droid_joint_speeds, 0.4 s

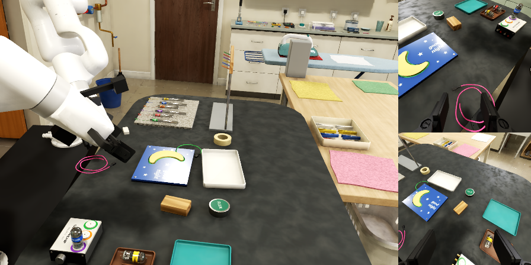R joints 22 -64 -22 161 -7 38 -17, 400 -298 1082, 64 30 -71, 42 -91 0, 89. L joints -128 28 173 165 -75 -1 69, 271 0 931, 44 -53 -73, -77 -64 0, 54. Camera 526 -903 1412, 5 89 -44, 100 -3 5

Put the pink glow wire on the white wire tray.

[0.00, 0.00, 0.00, 0.00, 0.00, 0.00, 0.00, 0.00, 0.64, 0.23, -0.05, 0.04, -1.38, 0.52, 1.77, 0.45]
